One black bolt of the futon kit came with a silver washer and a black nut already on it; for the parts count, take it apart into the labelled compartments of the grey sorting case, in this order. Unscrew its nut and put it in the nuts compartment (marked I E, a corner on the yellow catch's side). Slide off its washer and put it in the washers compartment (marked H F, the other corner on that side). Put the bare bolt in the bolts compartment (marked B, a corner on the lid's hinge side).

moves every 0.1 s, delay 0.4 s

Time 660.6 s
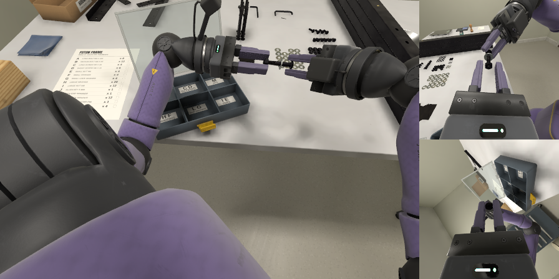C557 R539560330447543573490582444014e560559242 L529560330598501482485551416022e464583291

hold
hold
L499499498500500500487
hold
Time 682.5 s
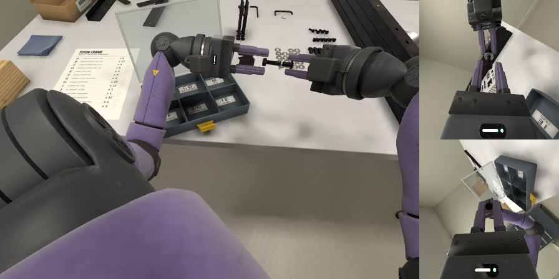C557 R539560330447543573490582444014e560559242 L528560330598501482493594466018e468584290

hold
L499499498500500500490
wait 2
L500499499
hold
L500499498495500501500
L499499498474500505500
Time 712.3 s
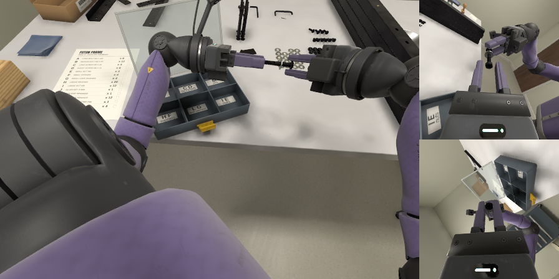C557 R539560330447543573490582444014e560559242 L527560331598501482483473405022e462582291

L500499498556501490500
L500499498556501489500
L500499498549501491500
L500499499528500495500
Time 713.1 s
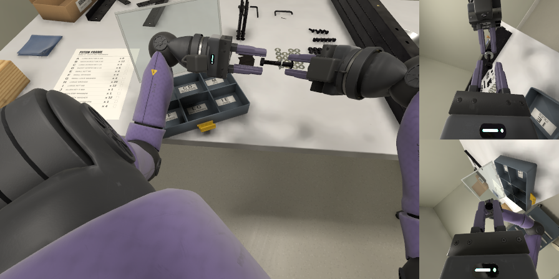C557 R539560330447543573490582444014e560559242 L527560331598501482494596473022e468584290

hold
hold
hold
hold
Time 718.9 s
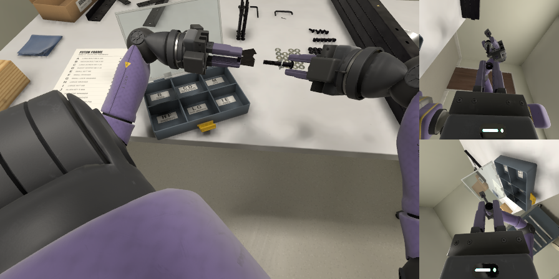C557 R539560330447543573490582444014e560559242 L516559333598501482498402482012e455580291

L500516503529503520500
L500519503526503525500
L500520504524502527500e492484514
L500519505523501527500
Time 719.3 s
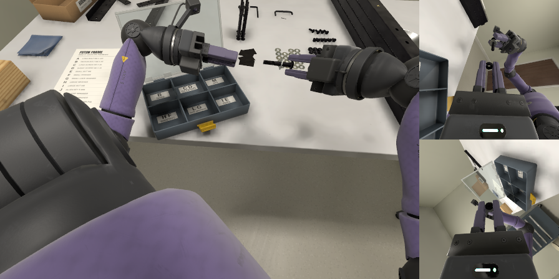C557 R539560330447543573490582444014e560559242 L515562334596519482505420440012e453577294

L500518505523501527500
L499517505522501525500
L498516504519501521500
L498516503515501517500
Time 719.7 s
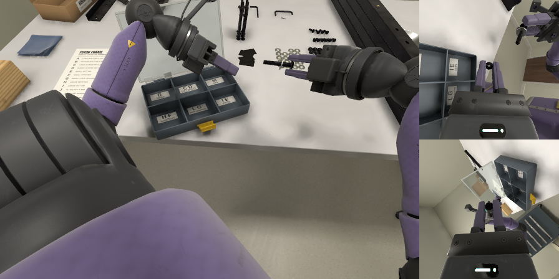C557 R539560330447543573490582444014e560559242 L515571336580560494528455415012e449570299

L498517502512501514500
L499516501507501508500
L500513499
L499507498
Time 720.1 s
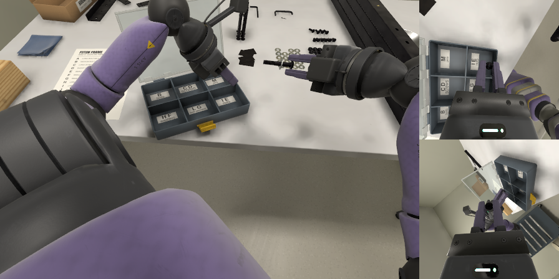C557 R539560330447543573490582444014e560559242 L515580339553583516535495407012e446564303

L499502498
hold
hold
L500509498
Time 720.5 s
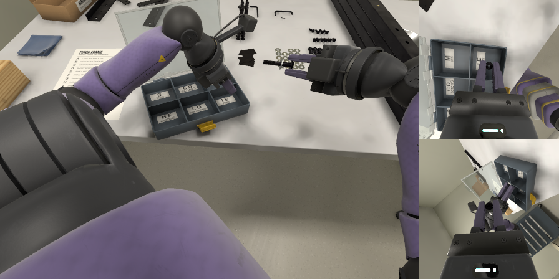C557 R539560330447543573490582444014e560559242 L515585339550585518535500406012e446564303

L500519499
L500522499
L500520498e504511493
L500516498
L499511498
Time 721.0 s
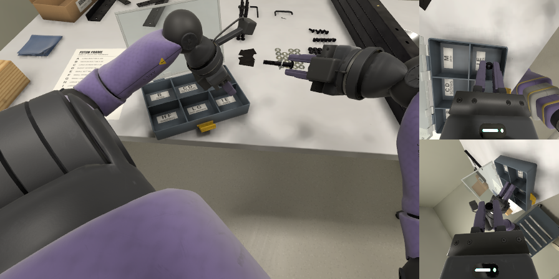C557 R539560330447543573490582444014e560559242 L515590340550585518535500406012e446566302

L499505498
hold
hold
L500499499
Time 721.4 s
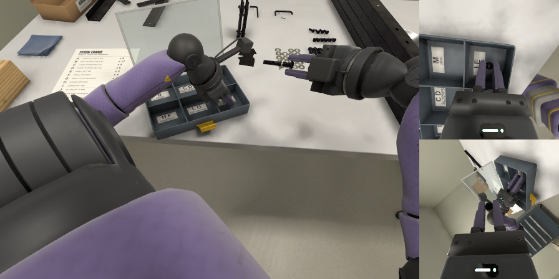C557 R539560330447543573490582444014e560559242 L515597340550585518535500406012e447569299

L500499499500500500516
hold
hold
hold
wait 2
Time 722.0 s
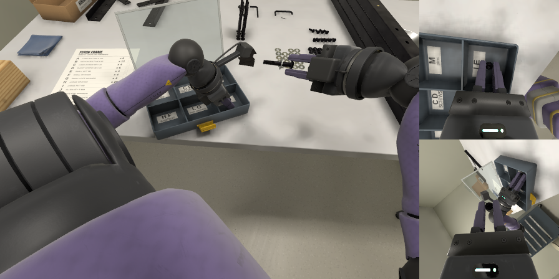C557 R539560330447543573490582444014e560559242 L515598340550585518535500406012e447569299

L499498499
L499490499
L500481498
L501471498501501498500
L501464498500502496500
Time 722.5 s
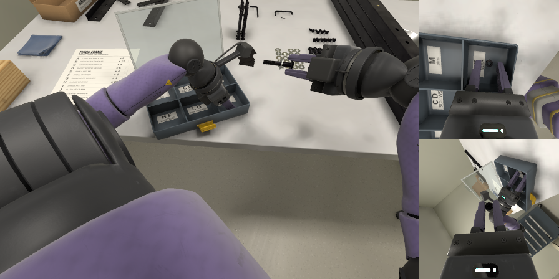C557 R539560330447543573490582444014e560559242 L515598340550585518535500406028e447569299

L503464496501505489500
L505468494502509482500
L506475493502510479500
L507481493501510478500
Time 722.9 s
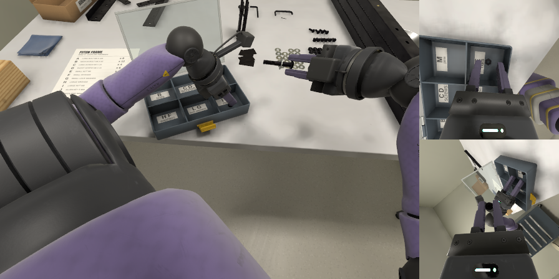C557 R539560330446543573490582444014e560559242 L515586339552583518533499406028e446565302

L506483493502511478500
L505483492502511478500e510517488
L505483492502510478500
L505483493502510478500
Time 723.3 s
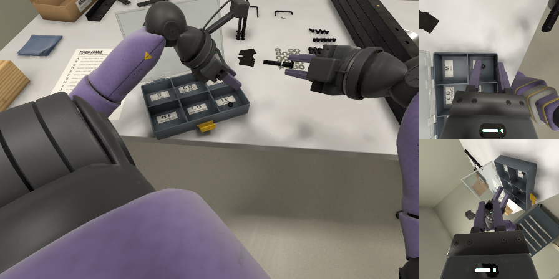C557 R539560330446543573490582444014e560559242 L518575337576564511519494402028e445569297

L505483493502511479500
L505483492502510479500
L506485492501509481500
L509487492501508484500
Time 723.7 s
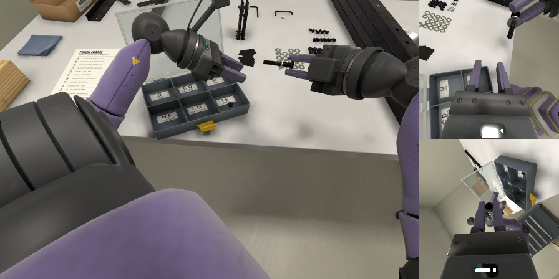C557 R539560330447543573490582444014e560559242 L520567335594535499501494400028e449576292

L516490492501506488500
L520494493501503493500
L519497494
L514499495
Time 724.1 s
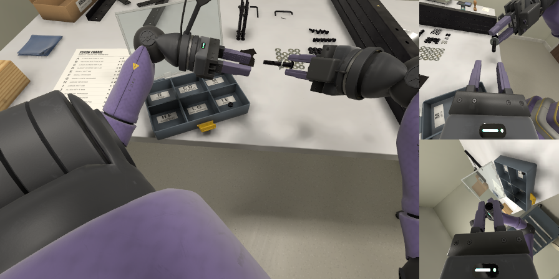C557 R539560330447543573490582444014e560559242 L523562332599510486487497401028e456580291

L507499497500500500500
hold
hold
hold
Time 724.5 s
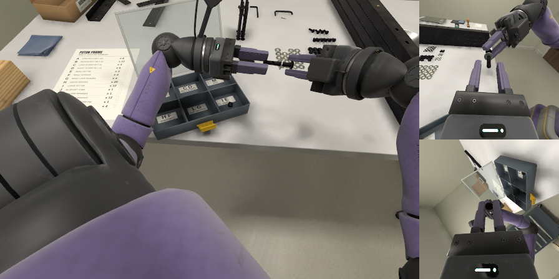C557 R539560330447543573490582444014e560559242 L531560330598501482482500402028e461581292

L505499497
L510499496
L509499496500500499500
L506499497
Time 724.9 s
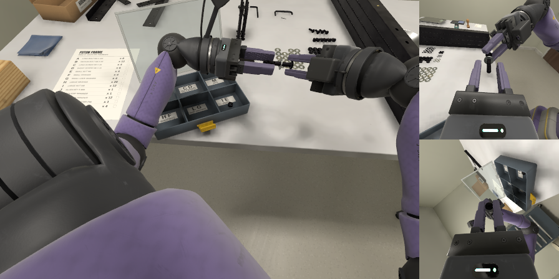C557 R539560330447543573490582444014e560559242 L532560330598501482482500402028e461581292

L503499498
L501499498500499500500
hold
hold
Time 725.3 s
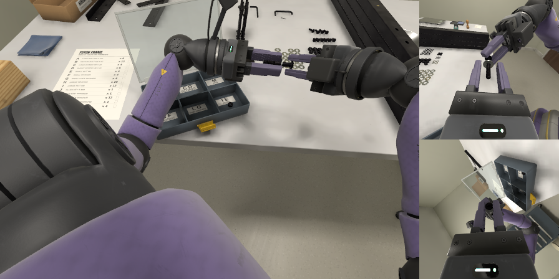C557 R539560330447543573490582444014e560559242 L535560329598500482482500402028e463582292

L500499499500500500488
hold
hold
L499499498
L499499498501500500493
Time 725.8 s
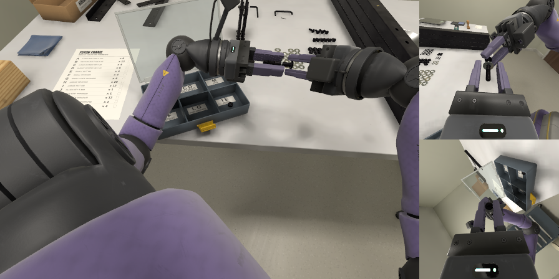C557 R539560330447543573490582444014e560559242 L536560329599500483483500401028e464582292

hold
hold
L496499499
L492499499
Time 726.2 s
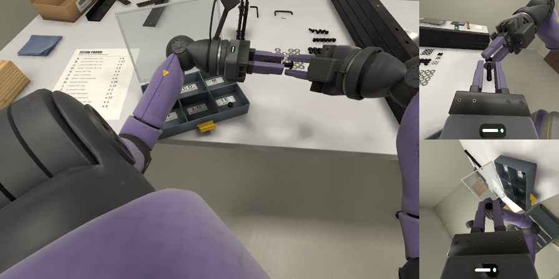C557 R539560330446543573490582444014e560559242 L536560329599500483483500401019e463582292

L490499500
L490499500
L490499500
L491499500
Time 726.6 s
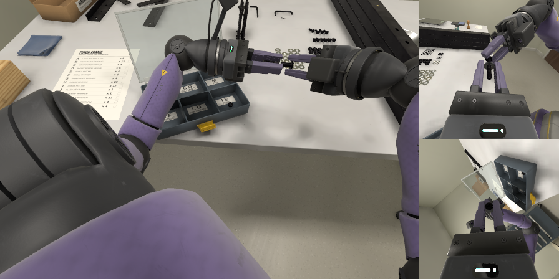C557 R539560330446543573490582444014e560559242 L534560329599500483483500401019e462582292

L491499500
L491499500
L491499500
L490499500500500501500
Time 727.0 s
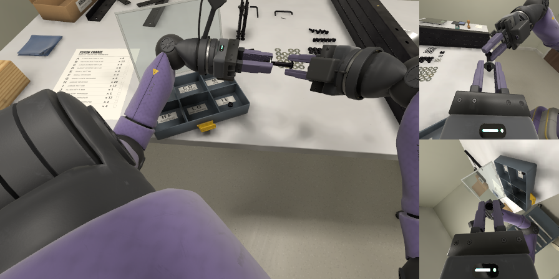C557 R539560330447543573490582444014e560559242 L529560330599500483483500401019e460581291

L491500500500500505500
L491501500502500509500
L488503500504501514500e490489511
L484505499504503517500
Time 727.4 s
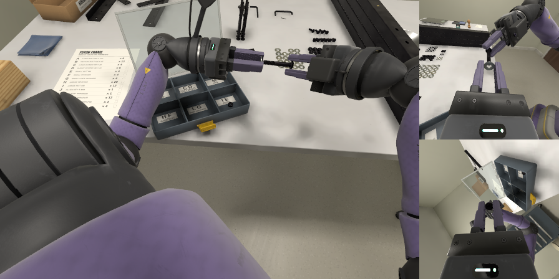C557 R539560330446543573490582444014e560559242 L525560331599502483483500401019e458581291

L480506498506506519500
L477507497508510519500
L475509496509514517500
L474511494510516515500
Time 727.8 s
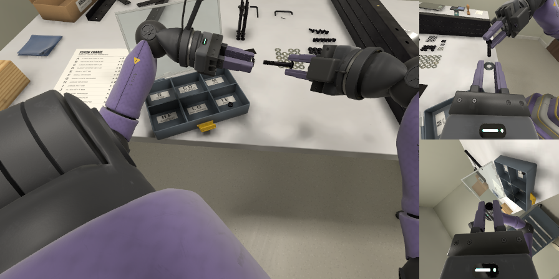C557 R539560330446543573490582444014e560559242 L520561331596521482481501402019e452576294

L474511493510517513500
L474511493510519512500e487476510
L473511493510520512500e483470510
L473511493510519512500e485470508
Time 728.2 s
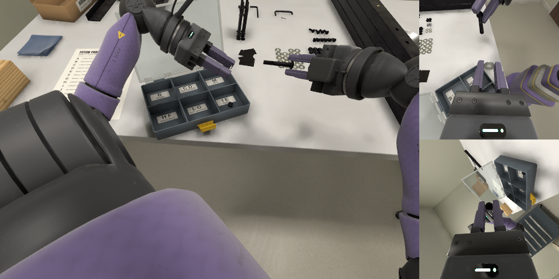C557 R539560330446543573490582444014e560559242 L508566330580550468459507409019e446568300

L474510493509519512500e488472507
L473510493509519512500e490473506
L473511495510518511500e492476504
L474511495510518511500e493479502
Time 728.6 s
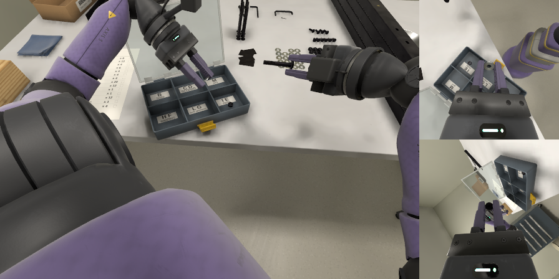C557 R539560330446543573490582444014e560559242 L496571328559568456433510426019e440557303

L476510495508517510500e496483503
L479510496507515509500e497487502
L482512496507512508500e497491500
L486514496505510506500
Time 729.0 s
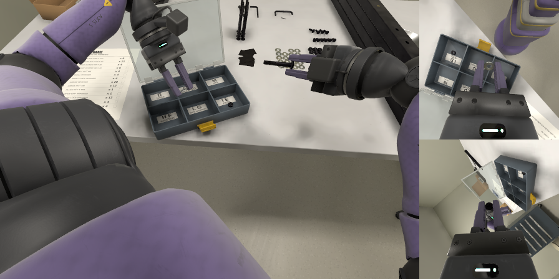C558 R539560330446543573490582444014e560559242 L486576326536581454416507446019e435548304

L492514497503506503500
L497512498
L500507499
hold
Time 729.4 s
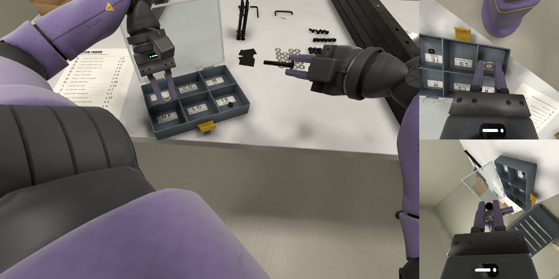C558 R539560330447543573490582444014e560559242 L478583325517589457406500465019e433545303

hold
hold
L499508498
L499518497
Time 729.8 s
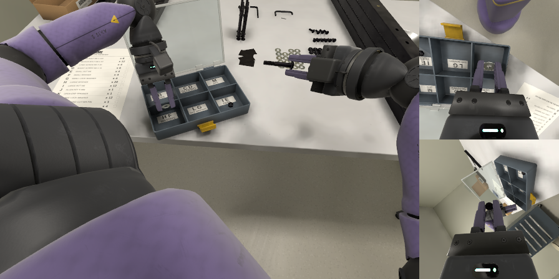C557 R539560330447543573490582444014e560559242 L478586325516589458406500465019e433545303

L499522498500499501500
L500520498
L500515498
L499510498
L499504498
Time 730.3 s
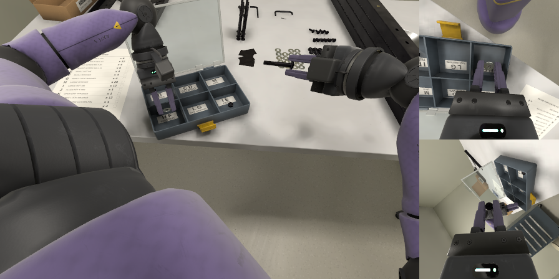C557 R539560330447543573490582444014e560559242 L478593325516589457406500465019e433546303

hold
L499499498
hold
L500499498500500500510
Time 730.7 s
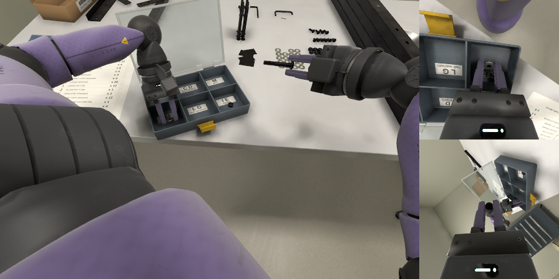C557 R539560330447543573490582444014e560559242 L478598325516589457406500465019e434546303

hold
hold
hold
hold
hold
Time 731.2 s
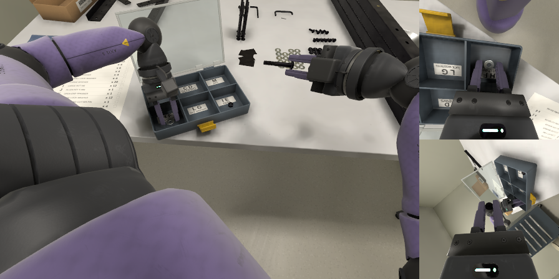C557 R539560330447543573490582444014e560559242 L478598325516589457406500465029e434546303

L499497498
L499490498
L500481498
L501471498500499500500
L505463498500496500500
L514461500501489501500
L523462502502483502500
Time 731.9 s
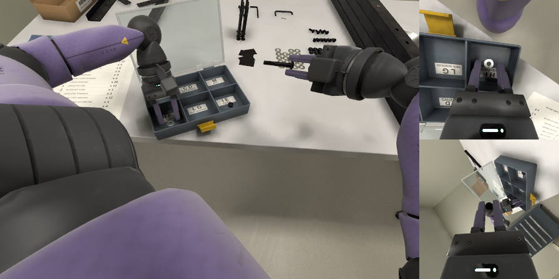C557 R539560330446543573490582444014e560559242 L478594325516589458407500465029e434546303

L528467503502479502500
L530473503502476502500
L531475504502475502500
L531475504502476502500
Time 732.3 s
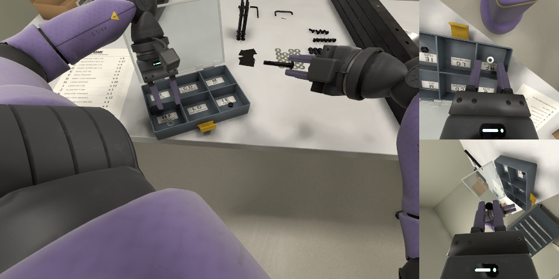C557 R539560330447543573490582444014e560559242 L482580326519590461411499454029e435543305

L530475504502476503500
L530475504503475503500
L530476504503476502500
L530477504503477501500
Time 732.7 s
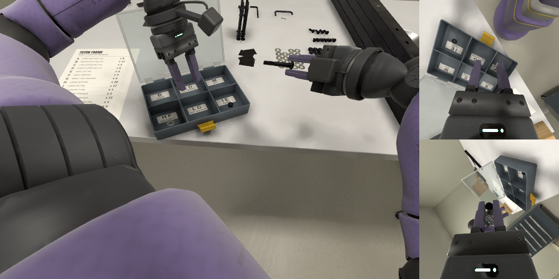C557 R539560330447543573490582444014e560559242 L496568329527592473433498426029e439535309

L533482502502480501500e525471508
L535488499502484501500
L532496496501491500500
L527502495
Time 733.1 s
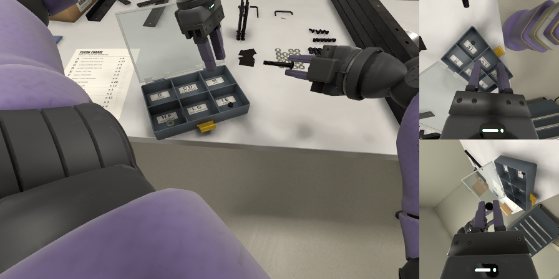C557 R539560330447543573490582444014e560559242 L510557331530595488468499405029e446522313

L520504495500499499500
L515503496
L508501497
hold
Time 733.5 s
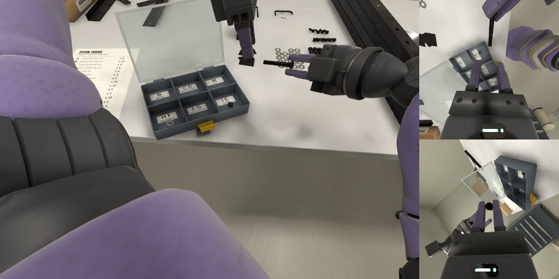C557 R539560330447543573490582444014e560559242 L523554331530595494482500402029e456512316

hold
L505505497501499500500
L511510496501498501500
L511510496500498501500
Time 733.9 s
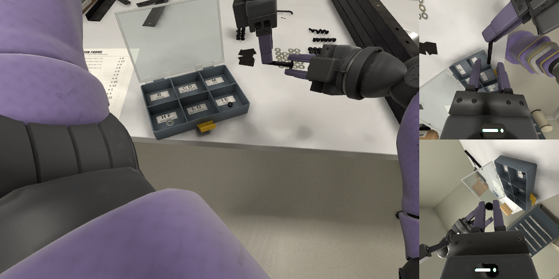C557 R539560330447543573490582444014e560559242 L528556330530595494483500402029e459511316

L508507496
L504503497
hold
hold
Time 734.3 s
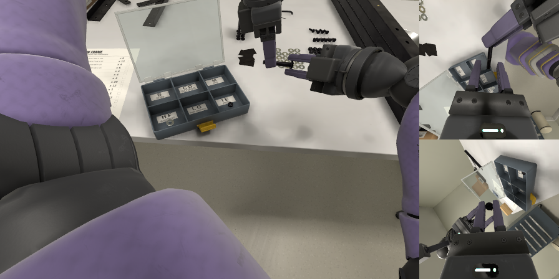C557 R539560330447543573490582444014e560559242 L532559330529595495485500401029e463510317

hold
L500499498500500500472
hold
hold
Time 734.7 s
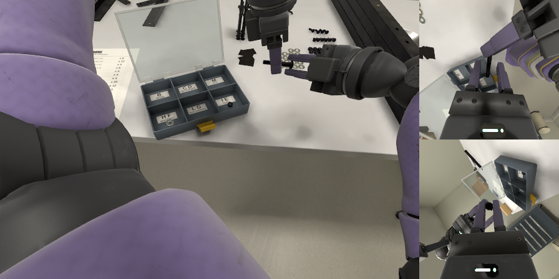C557 R539560330446543573490582444014e560559242 L533560329530595495485500401029e464510317

hold
hold
hold
hold
hold
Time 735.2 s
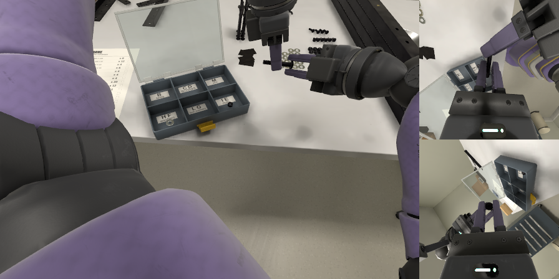C557 R539560330447543573490582444014e560559242 L533560329530595495485500401007e464510317

R499499498500500500520
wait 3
R500499498
hold
hold
